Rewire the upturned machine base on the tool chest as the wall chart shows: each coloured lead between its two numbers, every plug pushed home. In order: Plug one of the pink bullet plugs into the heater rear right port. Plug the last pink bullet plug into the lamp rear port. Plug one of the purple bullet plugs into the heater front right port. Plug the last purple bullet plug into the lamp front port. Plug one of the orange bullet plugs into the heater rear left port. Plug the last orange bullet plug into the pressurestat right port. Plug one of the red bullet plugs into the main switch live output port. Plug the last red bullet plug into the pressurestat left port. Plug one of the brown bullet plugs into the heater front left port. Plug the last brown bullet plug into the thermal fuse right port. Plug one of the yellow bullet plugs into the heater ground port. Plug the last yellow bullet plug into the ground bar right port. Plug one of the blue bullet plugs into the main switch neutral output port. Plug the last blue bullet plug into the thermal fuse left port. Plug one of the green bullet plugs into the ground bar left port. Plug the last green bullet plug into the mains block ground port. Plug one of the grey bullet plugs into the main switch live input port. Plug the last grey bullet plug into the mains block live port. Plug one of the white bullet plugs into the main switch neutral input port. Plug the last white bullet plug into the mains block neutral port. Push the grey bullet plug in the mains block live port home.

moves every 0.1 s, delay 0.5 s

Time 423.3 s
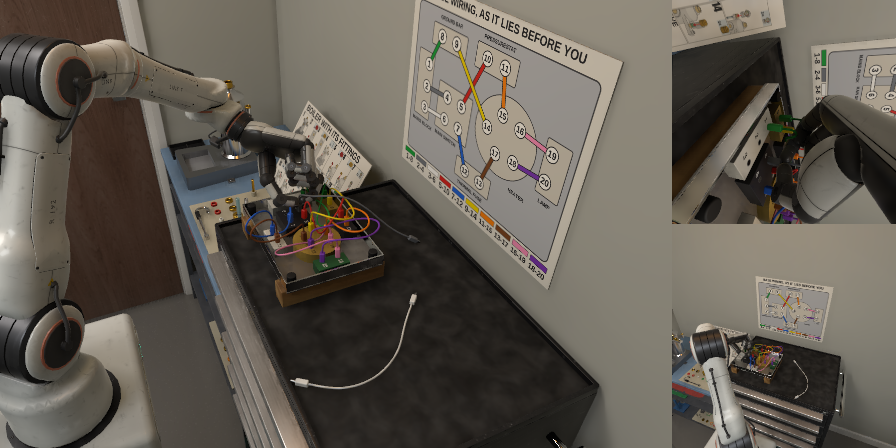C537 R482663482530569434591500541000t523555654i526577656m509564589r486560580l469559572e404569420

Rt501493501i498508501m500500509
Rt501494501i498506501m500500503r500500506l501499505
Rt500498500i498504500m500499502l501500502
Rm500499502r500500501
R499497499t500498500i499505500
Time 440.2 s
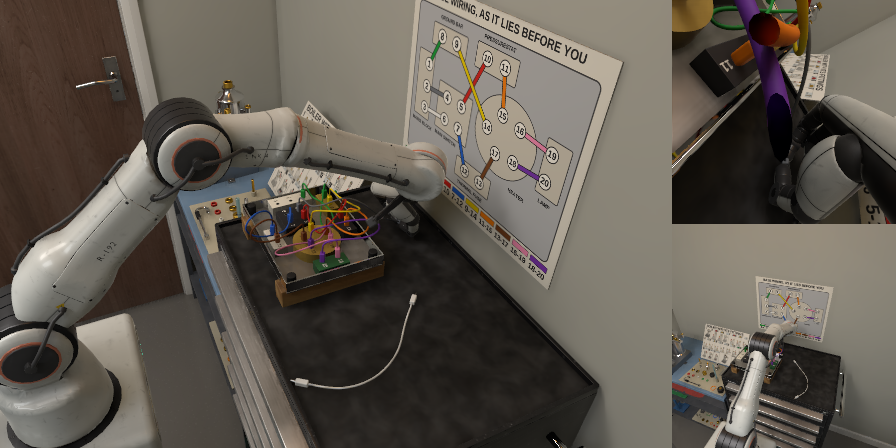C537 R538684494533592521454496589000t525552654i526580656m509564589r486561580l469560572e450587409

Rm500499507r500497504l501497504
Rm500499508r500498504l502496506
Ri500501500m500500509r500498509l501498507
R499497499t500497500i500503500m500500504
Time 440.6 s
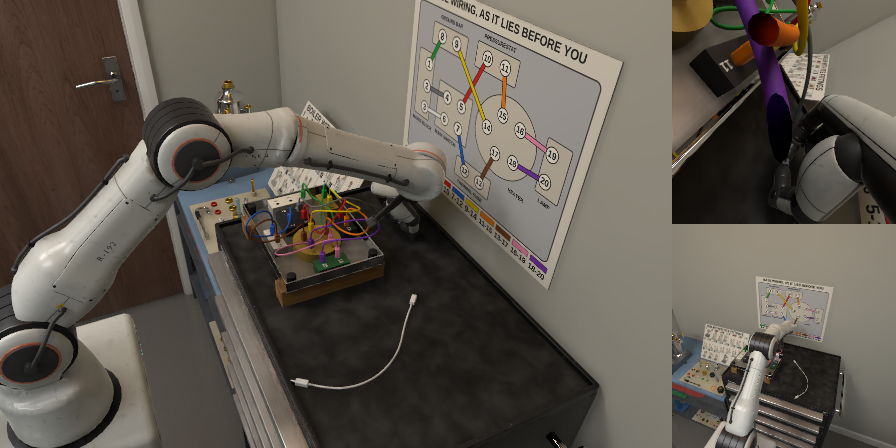C537 R538684494533592521454496589002t524550654i526582656m509564589r486561580l469560572e450587409

R499491499m500500503r500499504l500500503
R499482499t500498500m499500503r500500503l500500502
R500471499r500500503l500500502
R499473499m500500503l501500503
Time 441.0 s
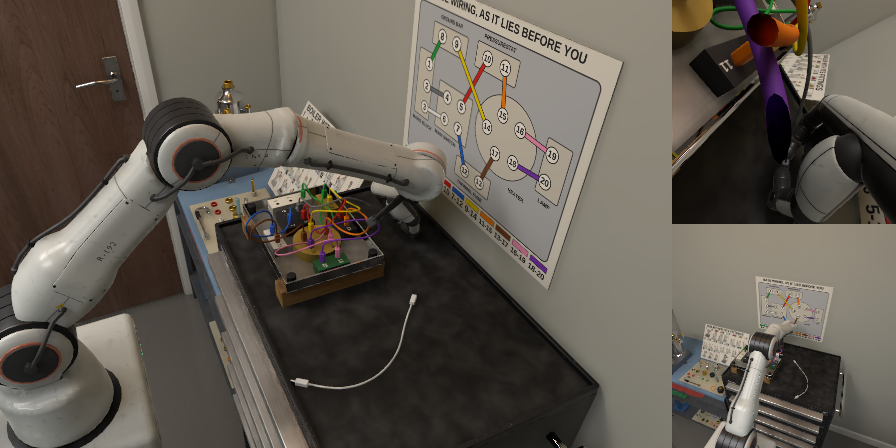C537 R538684494533592521454496589004t524548655i525585657m509563596r486559584l470556577e450587409

R499486499m500500503r500500502l501500502
Rl501500502
Rm500499502r500499501
hold
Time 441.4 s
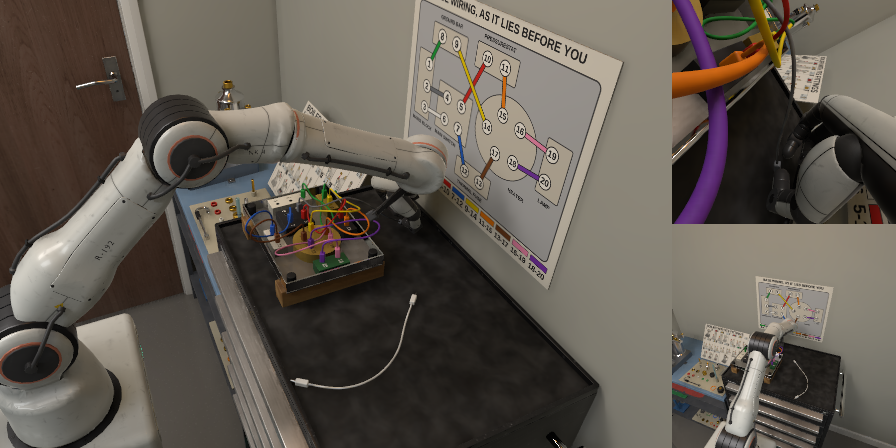C537 R538680494533592521454496589008t524546655i525588657m509563601r486558590l469556581e449586409

R497489498500504500500
R493471496499511501500
R489459495499519503500
R489462495499525504500
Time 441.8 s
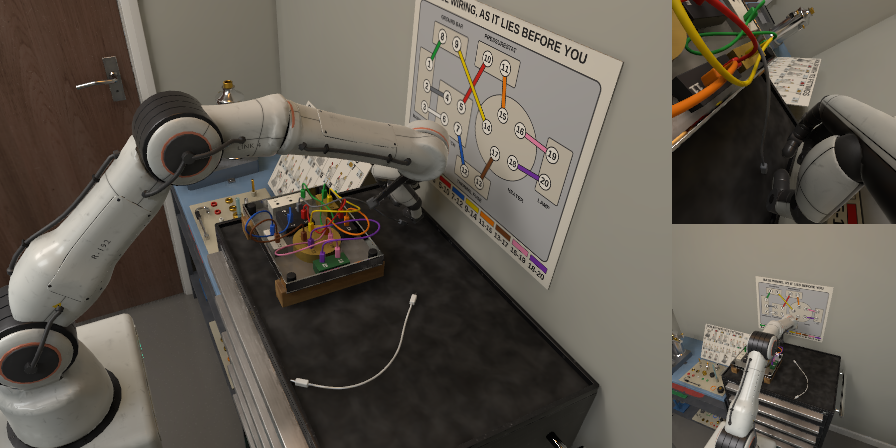C537 R538674494533592521454496589008t524545655i525588657m509562604r486558593l470556584e447584408

R491465495499529504500
R492469496499529503500
R493473496500527503500
R494477497500525503500
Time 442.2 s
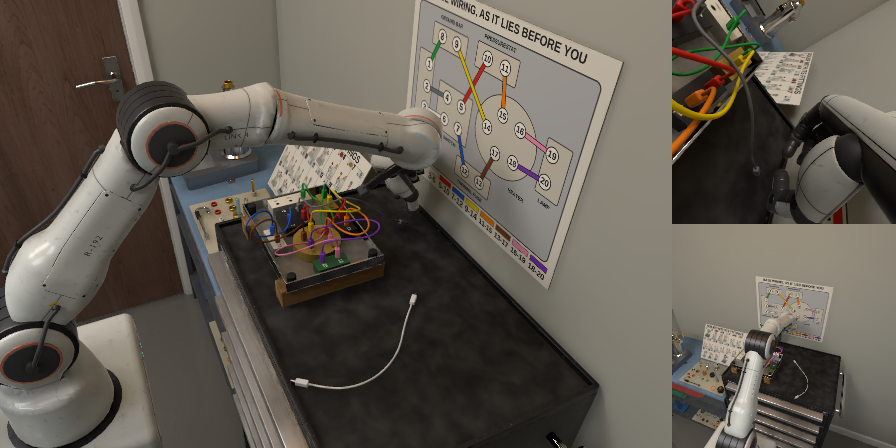C537 R537668493534592518461496592008t524545655i525588657m509561605r486557594l470556585e444581407

R495478496500524503500
R494478496500525502500
R494479497500524502500
R494479497501525502500
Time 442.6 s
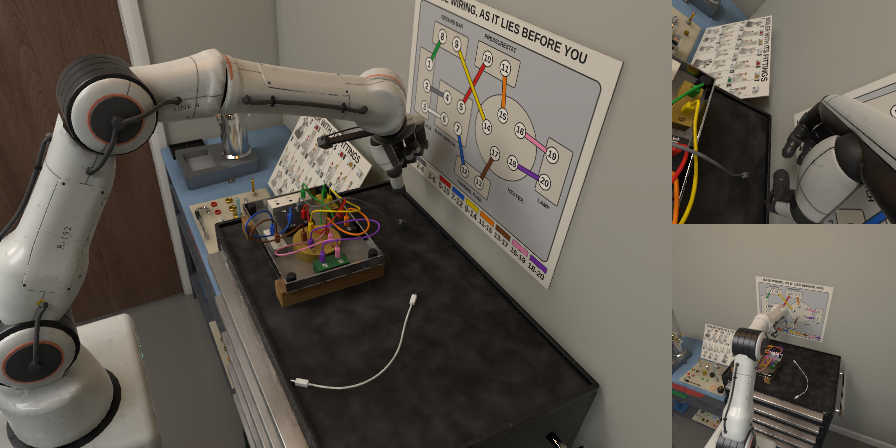C537 R532652491531595502507496600008t524545655i525588657m509561605r486557594l470556585e430570403

R495480497501525502500
R495484497501525502500
R497494497502527502500
R498502497502528502500
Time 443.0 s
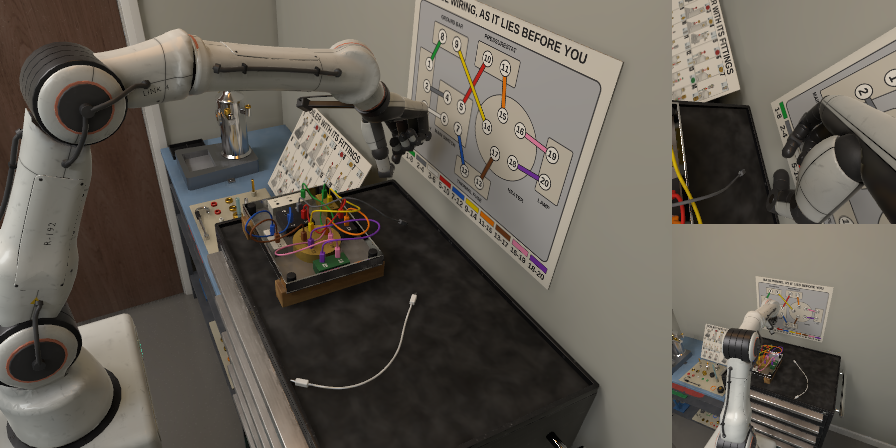C537 R530644489526596493539496592008t524545655i525588657m509561605r486557594l470556585e422566401

R500512499502531502500
R503521500502534501500
R505529501503537501500
R505532501504539501500
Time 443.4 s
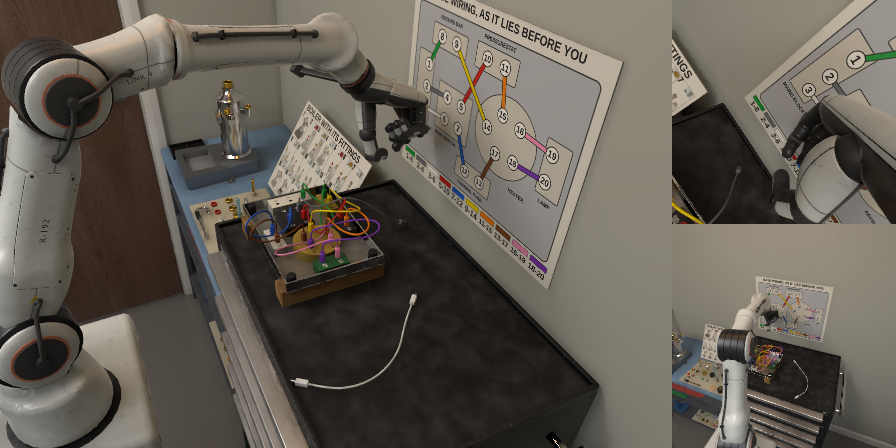C537 R527636488516598488575496567008t524545655i525588657m509561605r486557594l470556585e417565402

R505534501504540500500
R505537502503540499500
R506540502503539498500
R507543502503538498500
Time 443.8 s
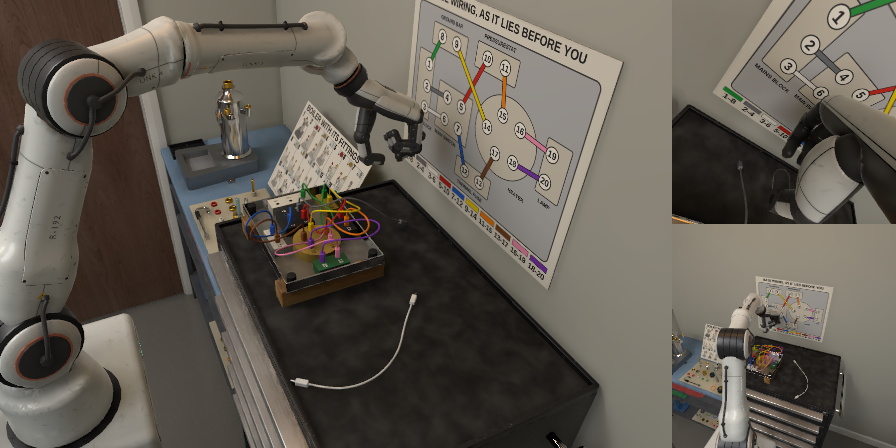C537 R527642488506599488597496523008t524545655i525588657m509561605r486557594l470556585e419567408

R507543502502532498500
R506541502501521499500
R504529501500510499500
R502514499500504500500
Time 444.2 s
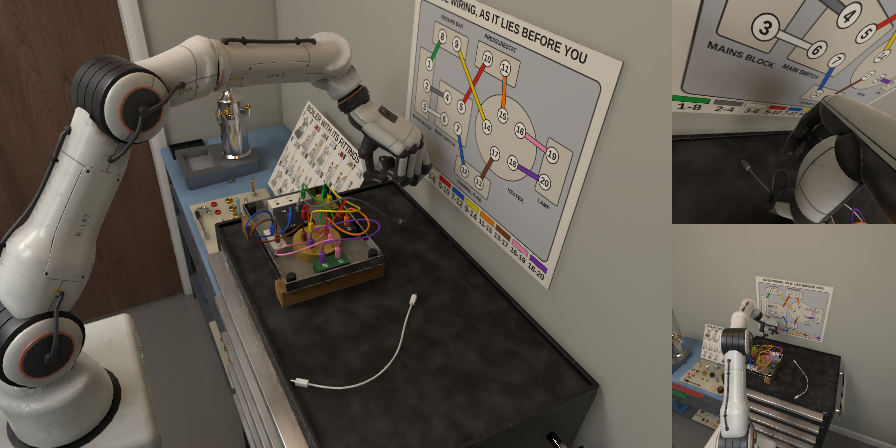C537 R529655489501600494596497471008t524545655i525588657m509561605r486557594l470556585e427577421

R500503498500501500500
hold
hold
R499499499
